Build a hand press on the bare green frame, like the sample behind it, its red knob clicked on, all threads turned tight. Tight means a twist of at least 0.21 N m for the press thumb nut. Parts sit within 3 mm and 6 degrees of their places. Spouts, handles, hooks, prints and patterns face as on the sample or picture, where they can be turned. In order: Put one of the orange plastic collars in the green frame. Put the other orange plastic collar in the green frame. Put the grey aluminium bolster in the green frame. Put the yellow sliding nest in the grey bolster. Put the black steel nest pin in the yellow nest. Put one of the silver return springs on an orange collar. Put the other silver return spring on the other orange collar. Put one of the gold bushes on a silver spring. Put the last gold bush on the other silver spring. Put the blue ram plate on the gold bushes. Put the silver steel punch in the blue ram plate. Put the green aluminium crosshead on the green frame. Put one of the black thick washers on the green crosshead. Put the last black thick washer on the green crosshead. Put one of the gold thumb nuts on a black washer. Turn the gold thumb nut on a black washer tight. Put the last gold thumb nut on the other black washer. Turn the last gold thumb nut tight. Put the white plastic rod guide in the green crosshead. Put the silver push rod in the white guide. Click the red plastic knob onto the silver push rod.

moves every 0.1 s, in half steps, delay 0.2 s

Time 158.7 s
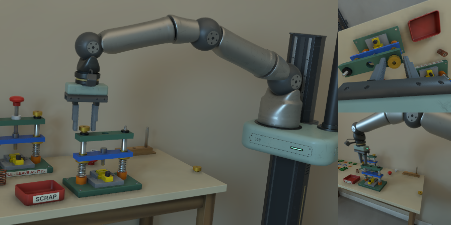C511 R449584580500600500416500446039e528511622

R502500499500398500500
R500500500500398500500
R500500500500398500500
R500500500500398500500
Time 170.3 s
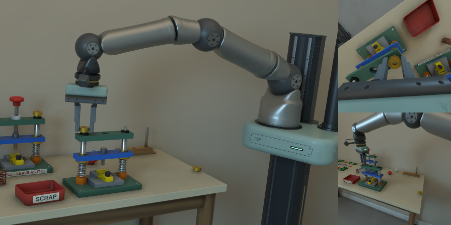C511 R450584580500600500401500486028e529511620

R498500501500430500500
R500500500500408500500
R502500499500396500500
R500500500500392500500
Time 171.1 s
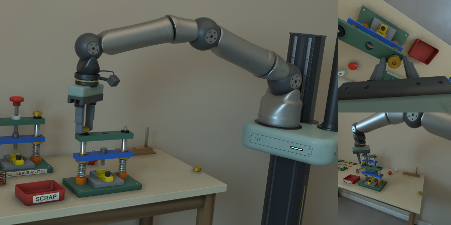C511 R449584580500600500483500401039e527511624

R500500500500392500500
R500500500500394500500
R500502500500394500500
R500500500500392500500
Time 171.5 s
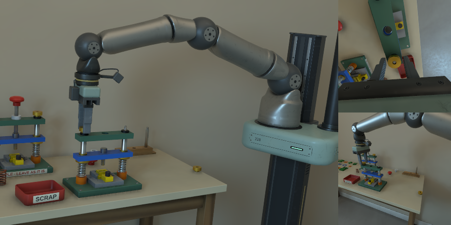C511 R449584580500600500560500420039e526511626

R501500502500392500500e490506515
R500500500500392500500
R500500500500392500500
R500500500500392500500
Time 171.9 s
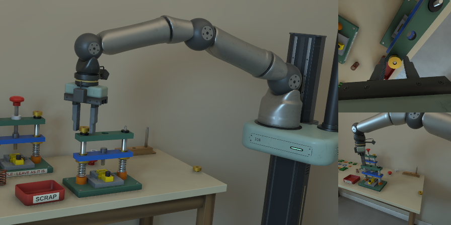C511 R449584580501600500599499490039e524512629

R500500500500392500500
R500500500500394500500
R500500500500394500500
R500500500500392500500
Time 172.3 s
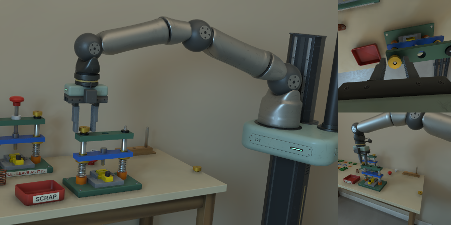C511 R449584580501600500576499565039e523513631

R500500500500392500500
R500500500500392500500
R500500500500394500500
R500500500500404500500
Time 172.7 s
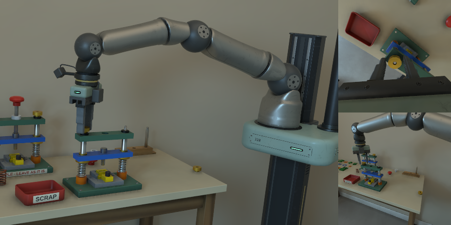C511 R449584580500600501504499600039e522514633

R500500500498420501500
R500500500498452501500
hold
hold
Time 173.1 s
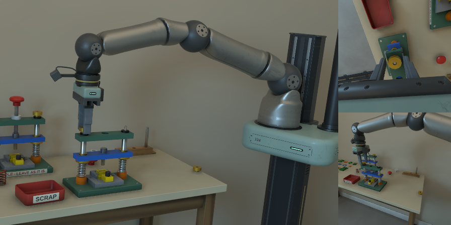C511 R449584580499600500449500586039e521514635

hold
R500500500500534500461
R500500500500570500500
R500500500500592500500
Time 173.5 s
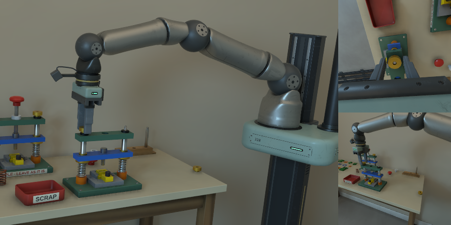C511 R449584580499600500457500590034e521513635

R500500500500602500500
R500500500500608500500
R500500500500608500500
R500500500500608500500
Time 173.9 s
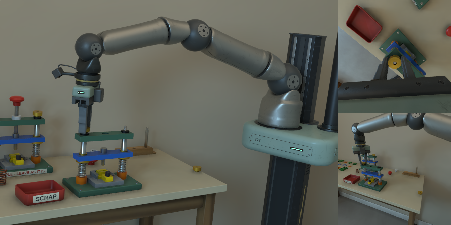C511 R449584580500600500530500595029e522513632

R499500498500608500500e501502496
R499500498500608500500
R499500498500608500500
R499500498500608500500
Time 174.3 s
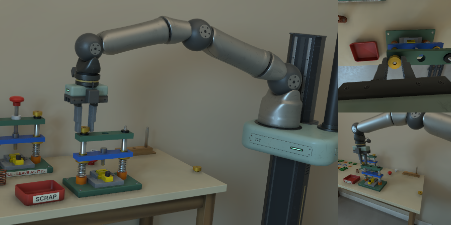C511 R449584580500600500590500543029e523512631

R499500498500608500500
R499500498500608500500
R499500498500610500500
R499500498500610500500
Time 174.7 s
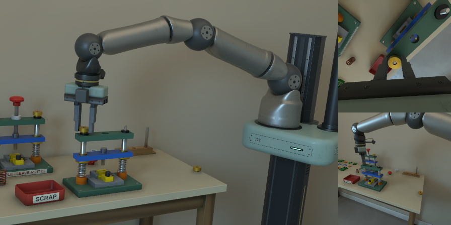C511 R450584580500600500593500464029e524512629

R499500498500608500500
R499500498500608500500
R498500499500606500500
R498500499500596500500
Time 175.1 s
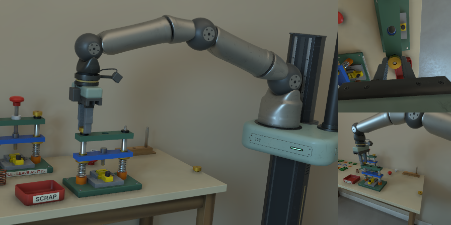C511 R450584580500600500537500407029e526511626

R498500499500582500500
R498500499500548500500
R498500499501516502500
hold
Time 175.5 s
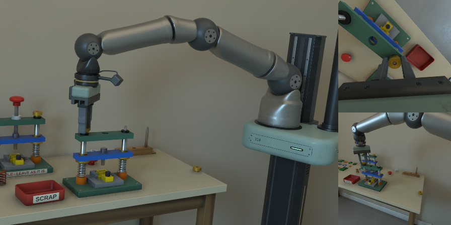C511 R450584580501600500480500402029e527511624

hold
R498500499500510500500
R498500499500520500500
R498500499500526500500
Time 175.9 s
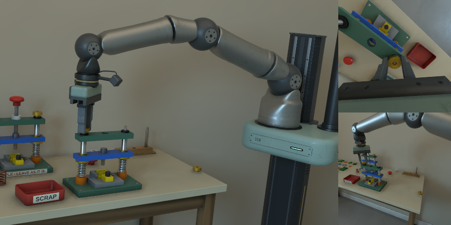C511 R450584580500600500475500403029e527511624

R498500499500530500500
R498500499501532502500
R498500499501532502500
R498500499500532500500
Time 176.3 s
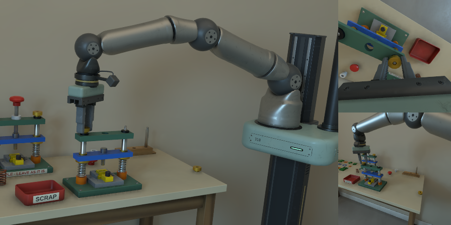C511 R450584580500600500454500411029e528511624

R498500499500532500500
R498500499500532500500
R499500498501532502500
R499500498501532502500
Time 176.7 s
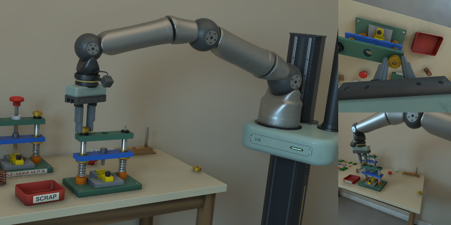C511 R449585580500600500434500425028e528512623

R501500498498532501500
R499500498498532501500
R500500500500500500500
hold
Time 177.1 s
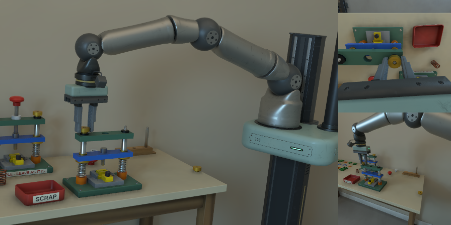C511 R449585580500600500419500441028e529511622

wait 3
R500500500500498500500
R500500500500504500500
R500500500500510500500
R500500500500510500500
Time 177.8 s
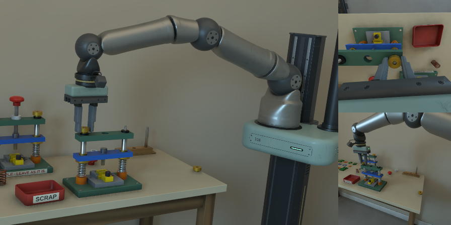C511 R449585580500600500422500438028e528511622

hold
hold
R500500500500504500521
hold
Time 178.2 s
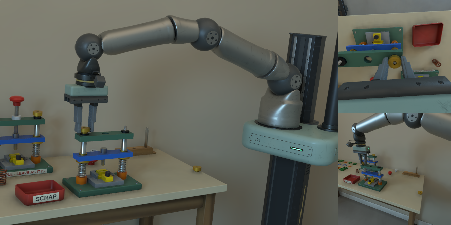C511 R450585580500600500420500441028e528511622

hold
hold
R501490502
R502474501
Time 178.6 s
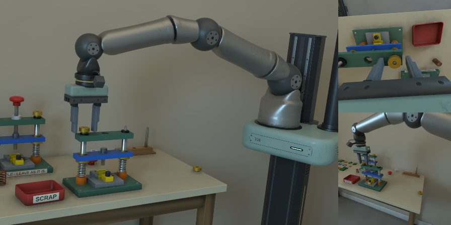C511 R449585580500600500419500442049e529511622

R507456504
R513442509500502500500
R526442520502508499500
R544458532502514501500
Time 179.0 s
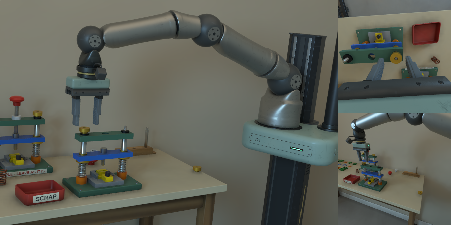C511 R451576581500600500418500442049e531505623

R562480543502520501500
R577498554504528501500
R580512559505532503500
R582522556505532503500
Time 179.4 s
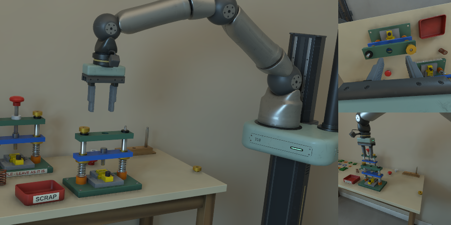C511 R464571590499600502410500456049e543486626

R582528556506530500500
R580534557506530498500
R578536557506532500500
R578540557506532500500
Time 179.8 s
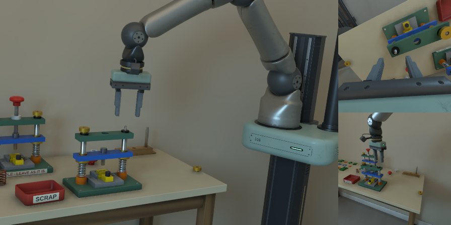C511 R481576603498600506402500478049e555473629

R577542556506530498500
R575542554506528498500
R573544555504526499500
R573548555504526499500
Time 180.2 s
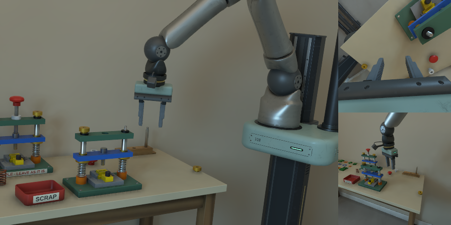C511 R498585615500599510400500501049e563468630

R569548556506526498500
R569552554506524498500
R567554556504522499500
R565556557504522499500e486506502
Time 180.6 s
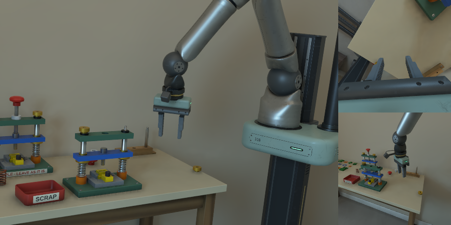C511 R514596627503599513402500520049e566466630

R562558553504520499500
R558560553502518499500
R552558548502516499500
R545550544502512499500
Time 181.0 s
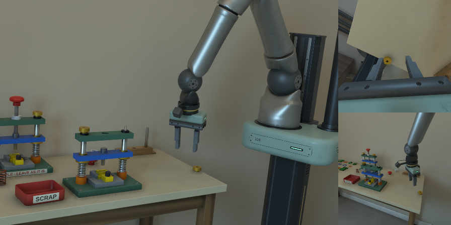C511 R526608638505599515406500534049e563468630

R534540532501508498500
R523528523501506498500
R512518513
R505506505500502500500
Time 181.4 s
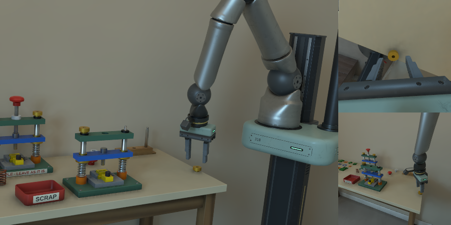C511 R535618647508598516409500542049e554473630

hold
R500500500
hold
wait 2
R500512500
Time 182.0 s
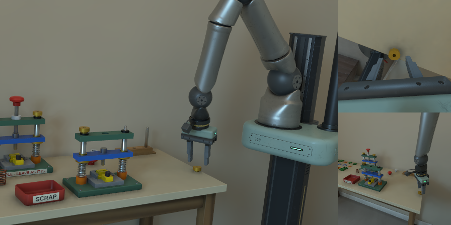C511 R536619648508598516410500543049e553474630

R499524498
R499526498501502502500
R500522500
R500512500500500500500
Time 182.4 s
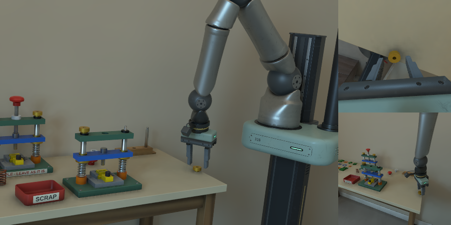C511 R536623647507598516410500544049e550477629

hold
R500500500
hold
hold
hold
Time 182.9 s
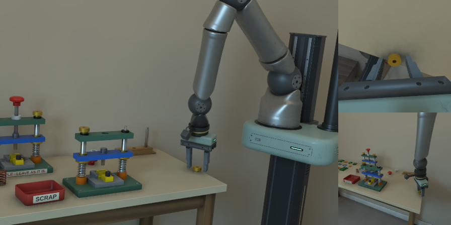C511 R536625648507598516410500544049e548479629

R500500500500500500460
R500500500500500500460
R500500500500500500460
hold
hold
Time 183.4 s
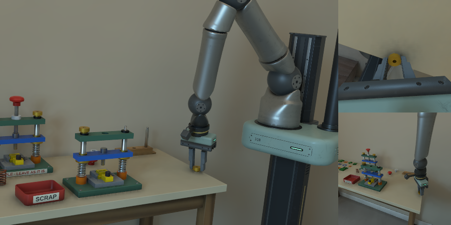C511 R536625648507598516410500544029e548479629

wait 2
R495486495500496500500
R484468488500492500500
R468454474500482500500
R450446460500472500500
R439442452500468500500
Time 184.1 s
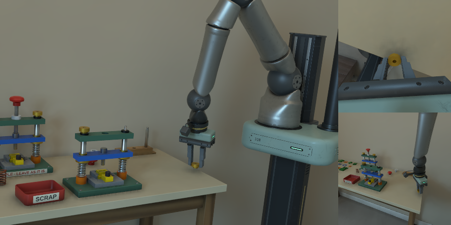C511 R532619645506599516407500537029e554475628

R436440449500468500500e532478504
R434438448500466500500
R434438448500466500500
R436440447500468500500
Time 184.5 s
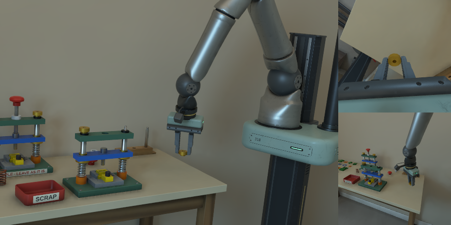C511 R520607635503599517401500516029e561470628

R436440447500468500500
R436440447500468500500
R436440447500468500500
R433442446500466500500
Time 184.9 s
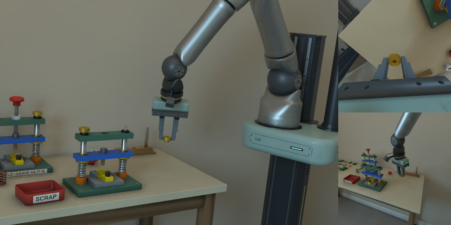C511 R504592622498598517401500488029e564468629

R433446444500466500500
R430452442500466500500
R430458442500466500500
R436474449500470500500
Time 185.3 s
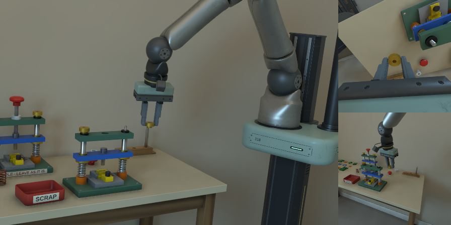C511 R489580610494598517407501463029e561470628

R447490457498476501500
R461504469499482502500
R476510480499490502500
R489508491500496500500
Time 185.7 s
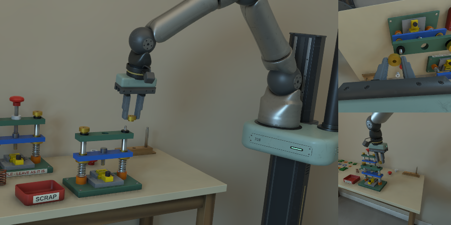C511 R478577600491598515416500446029e555476626

R496504499500498500500
hold
R500498500
hold
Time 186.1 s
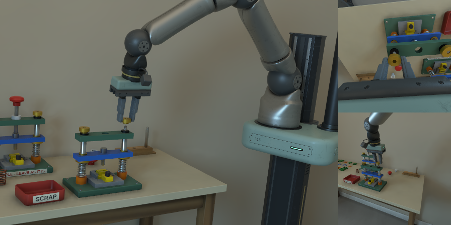C511 R476578599490598514417500444029e553477625

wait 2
R500502500
R501508502
R501512502
R500512500
